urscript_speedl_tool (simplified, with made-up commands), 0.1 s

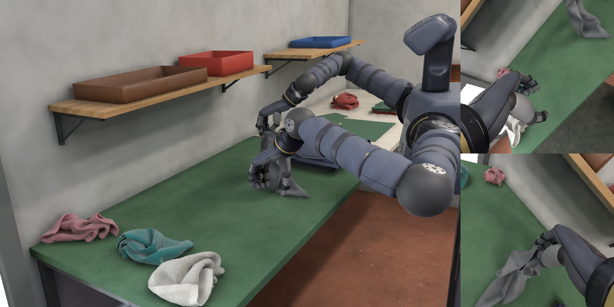R 107 434 1454, -13 99 4, -96 -14 26, 0, tips 15 52 119, 21 62 126, 2 57 124, -12 53 122, -28 55 109. L 89 454 1046, 0 100 0, 64 0 -77, 52, tips 15 -13 124, 21 -80 125, 4 -80 125, -13 -81 122, -27 -83 109. Base. Camera 647, -2 32 95, 100 5 0

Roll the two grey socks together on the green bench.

right: speedl(in_tool([0.000, 0.041, 0.057, 0.00, 0.00, 0.00]), a=5)
right: rq_move(255)
right: set_thumb([0.000, 0.000, 0.000])
right: set_index([0.000, 0.000, 0.000])
right: set_middle([0.000, 0.000, 0.000])
right: set_ring([0.000, 0.000, 0.000])
right: set_little([0.000, 0.000, 0.000])
left: speedl(in_tool([0.000, 0.000, 0.000, 0.00, 0.00, 0.00]), a=5)
left: rq_move(117)
left: set_thumb([0.000, 0.000, 0.000])
left: set_index([0.000, 0.000, 0.000])
left: set_middle([0.000, 0.000, 0.000])
left: set_ring([0.000, 0.000, 0.000])
left: set_little([0.000, 0.000, 0.000])
set_base([0.000, 0.000, 0.00])
